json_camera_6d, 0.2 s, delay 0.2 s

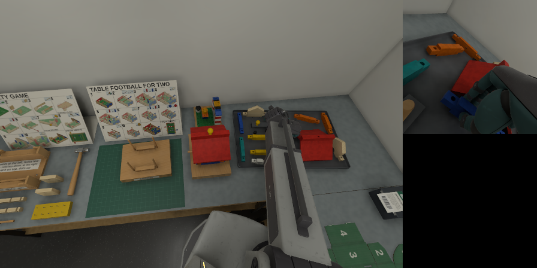R 464 -3 1001, 14 51 85, 99 -12 -9, 13, tips 14 34 121, 23 61 123, 6 62 122, -8 28 65, -17 31 57. Base. Head 29 59. Camera 895, 0 -52 -86
{"arm": {"position": [0.464, -0.003, 1.001], "rotation": [-0.055, -0.855, 0.516, 0.989, -0.119, -0.091], "gripper": 0.013, "thumb": [0.014, 0.034, 0.121], "index": [0.023, 0.061, 0.123], "middle": [0.006, 0.062, 0.122], "ring": [-0.008, 0.028, 0.065], "little": [-0.017, 0.031, 0.057]}, "base": [0.000, 0.000, 0.000], "head": [0.503, 1.029]}

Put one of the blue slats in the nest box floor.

{"arm": {"position": [0.446, -0.024, 0.974], "rotation": [-0.225, -0.832, 0.508, 0.965, -0.264, -0.005], "gripper": 0.000, "thumb": [0.017, 0.052, 0.114], "index": [0.022, 0.051, 0.120], "middle": [0.005, 0.053, 0.118], "ring": [-0.008, 0.029, 0.063], "little": [-0.016, 0.031, 0.057]}, "base": [0.000, 0.000, 0.000], "head": [0.500, 1.028]}
